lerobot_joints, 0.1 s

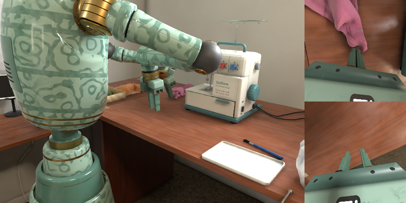R joints 71 40 -96 132 87 -109 136, 330 -135 83, 14 -2 -99, -11 -99 1, 30. L joints 64 16 -71 63 65 -79 -115, 625 115 23, 35 -3 -94, -9 -100 0, 2. Torso joints 317. Base. Camera -243 -908 416, 56 77 -31, 81 -59 0
{"right_j1.pos": 71.3, "right_j2.pos": 39.5, "right_j3.pos": -96.0, "right_j4.pos": 132.5, "right_j5.pos": 86.6, "right_j6.pos": -108.6, "right_j7.pos": 135.9, "right_grip.pos": 28, "left_j1.pos": 63.8, "left_j2.pos": 15.5, "left_j3.pos": -70.7, "left_j4.pos": 62.6, "left_j5.pos": 65.4, "left_j6.pos": -78.8, "left_j7.pos": -115.3, "left_grip.pos": 1, "t1.pos": 316.8, "forward.pos": 0.0, "left.pos": 0.0, "turn_left.pos": 0.0}

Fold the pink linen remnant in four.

{"right_j1.pos": 71.4, "right_j2.pos": 39.5, "right_j3.pos": -96.0, "right_j4.pos": 132.4, "right_j5.pos": 86.6, "right_j6.pos": -108.6, "right_j7.pos": 135.9, "right_grip.pos": 28, "left_j1.pos": 63.8, "left_j2.pos": 15.6, "left_j3.pos": -70.7, "left_j4.pos": 62.4, "left_j5.pos": 65.4, "left_j6.pos": -78.7, "left_j7.pos": -115.6, "left_grip.pos": 3, "t1.pos": 316.8, "forward.pos": 0.0, "left.pos": 0.0, "turn_left.pos": 0.0}
